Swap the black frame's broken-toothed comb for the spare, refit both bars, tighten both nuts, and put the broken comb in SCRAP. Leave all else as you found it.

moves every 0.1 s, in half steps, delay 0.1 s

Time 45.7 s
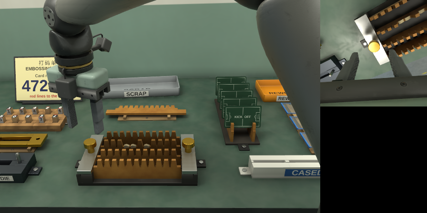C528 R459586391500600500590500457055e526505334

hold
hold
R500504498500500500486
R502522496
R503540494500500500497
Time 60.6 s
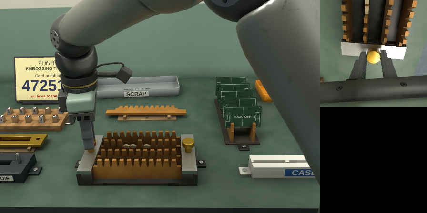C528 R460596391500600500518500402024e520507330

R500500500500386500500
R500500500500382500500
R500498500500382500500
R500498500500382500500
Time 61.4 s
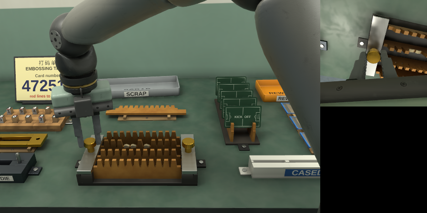C528 R460596391500600500594500535024e526506338

R500498500500382500500e509500511
R500498500500382500500
R500498500500382500500
R500498500500382500500
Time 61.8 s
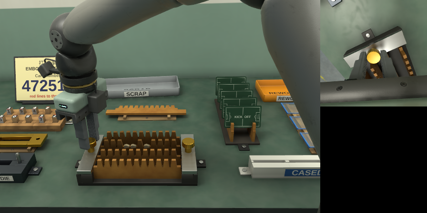C528 R460596391500600500531500595024e529506341

R500496500500382500500
R500496500500382500500
R500496500500382500500
R500496500500382500500
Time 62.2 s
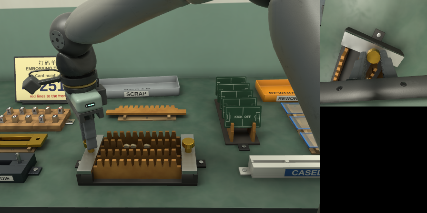C528 R460596391500600500445500584024e532507346

R500496500500382500500
R500496500500382500500
R500496500500382500500
R500496500500382500500
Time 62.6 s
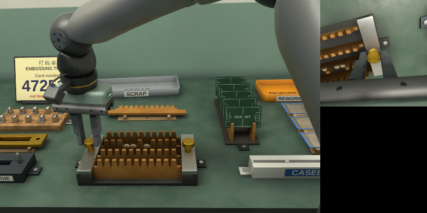C528 R460596391500600500400500509024e535508350

R500496500500382500500
R500496500500390500500e512506517
R500496500500432500500
R500496500500476500500
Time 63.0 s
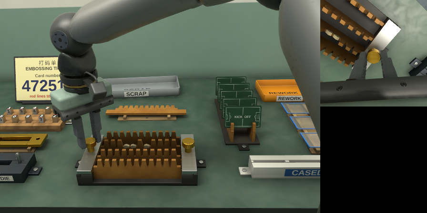C528 R460596391500600500426500433024e538510355

hold
hold
R500496500500500500510
R500496500500500500509
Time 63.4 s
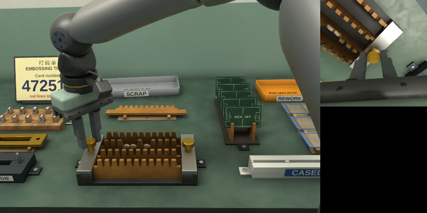C528 R460596391500600500429500430024e539510356

hold
hold
R500500500500510500500
R500500500500550500500
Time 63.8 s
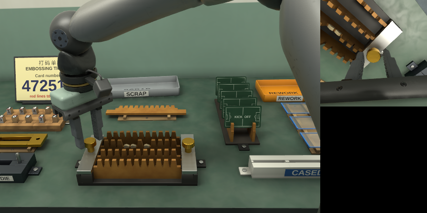C528 R460595391500600500428500431034e539510356

R500500500500594500500
R500502500500614500500
R500500500500618500500
R500500498500618500500
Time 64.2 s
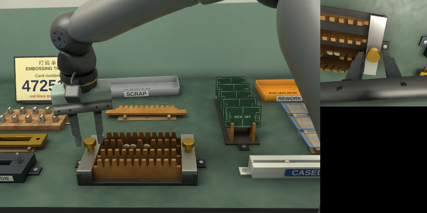C528 R460595391500600500400500493033e537508352

R500500500500618500500
R500500500500618500500
R500500500500618500500
R500500500500618500500
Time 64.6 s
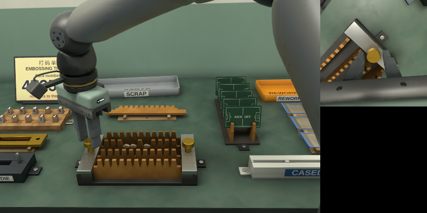C528 R460595391500600500433500574033e534507347

R500502500500618500500
R500500500500618500500
R500500500500618500500
R500500500498616500500
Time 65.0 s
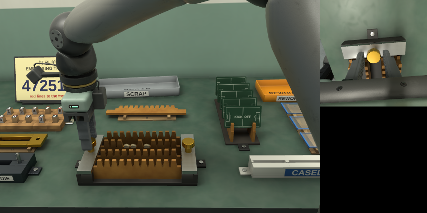C528 R460595391500600500516500599033e531506343

R500500500498616500500
R502500500500618500500
R500500500500618500500
R500502500500618500500e481500478
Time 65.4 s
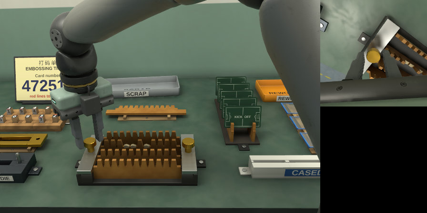C528 R460595391500600500587500550033e528506340

R500502500500618500500
R500500498500618500500
R500500502500618500500
R500500500500618500500
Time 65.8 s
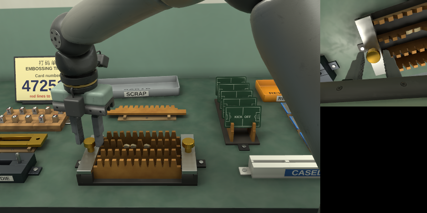C528 R460596391500600500593500463033e524506335

R500500500500618500500
R500500500500618500500
R500502500500610500500
R500500500500568500500
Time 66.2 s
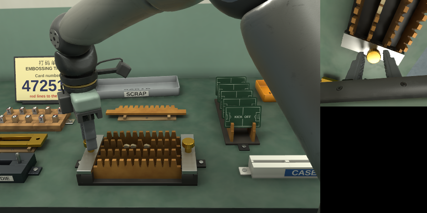C528 R460596391500600500530500405033e521506332

R500500500500524500500
hold
hold
R500500500500498500467
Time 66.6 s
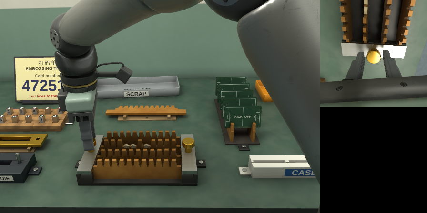C528 R460596391500600500510500400033e520507330

hold
hold
hold
R500500500500492500500
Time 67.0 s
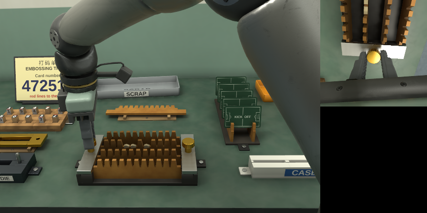C528 R460596391500600500510500401024e520507330

R500500500500450500500
R500500500500406500500
R500500500500386500500
R500500500500384500500
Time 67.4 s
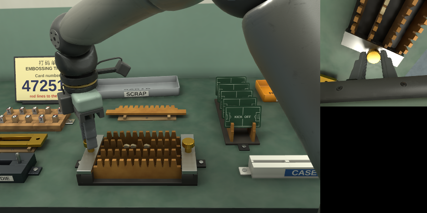C528 R460596391500600500555500417024e521506332

R500500500500382500500
R500500500500382500500
R500498500500382500500e509500511
R500498500500382500500
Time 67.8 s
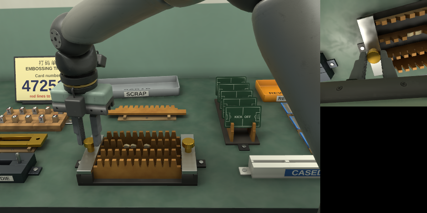C528 R460596391500600500600500491024e525506336

R500498500500382500500
R500498500500382500500
R500498500500382500500
R500498500500382500500
